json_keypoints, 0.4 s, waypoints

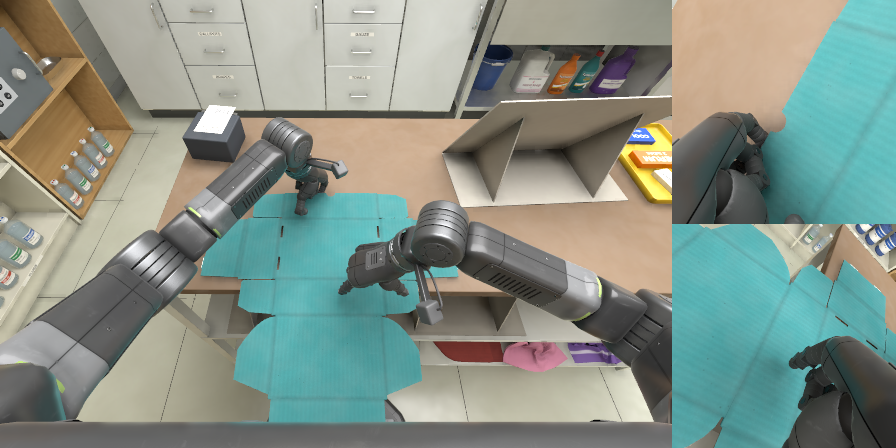R 305 -70 881, 6 -16 -98, 9 98 -16, 73, tips 15 -12 123, 16 107 123, 6 44 74, -10 40 66, -21 39 60. L 531 59 851, -31 15 -94, -84 41 34, 35, tips 15 -13 109, 15 -82 110, 6 -44 74, -10 -40 66, -21 -39 60. Base. Head 0 55. Camera 65 -1 1453, 57 0 -82, 0 -100 0
{"right": {"points": [298.4, -50.8, 999.5, 301.2, -116.1, 888.6, 309.2, -24.8, 873.9], "thumb": [15.1, -12.2, 123.0], "index": [15.6, 107.3, 123.1], "middle": [6.1, 43.8, 74.1], "ring": [-9.8, 40.1, 66.4], "little": [-21.1, 38.7, 59.6]}, "left": {"points": [567.2, 41.3, 964.2, 507.2, 70.8, 860.8, 553.9, 47.9, 841.9], "thumb": [15.4, -12.6, 109.1], "index": [14.9, -82.3, 110.5], "middle": [6.1, -43.5, 74.2], "ring": [-9.8, -39.9, 65.9], "little": [-21.3, -39.1, 59.6]}, "base": [0.0, 0.0, 0.000], "head": [0.000, 0.960]}

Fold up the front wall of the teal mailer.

{"right": {"points": [365.5, -53.4, 991.6, 368.2, -118.8, 880.8, 376.3, -27.6, 866.0], "thumb": [14.9, -12.0, 123.1], "index": [15.6, 106.2, 123.2], "middle": [6.1, 43.8, 74.0], "ring": [-9.7, 40.6, 65.7], "little": [-20.8, 38.7, 59.6]}, "left": {"points": [567.8, 41.3, 964.1, 508.3, 70.4, 860.5, 553.6, 48.2, 842.2], "thumb": [15.3, -13.2, 109.0], "index": [14.9, -80.7, 110.5], "middle": [6.1, -43.6, 74.4], "ring": [-9.9, -39.9, 66.1], "little": [-21.1, -39.2, 59.7]}, "base": [0.0, 0.2, 0.000]}
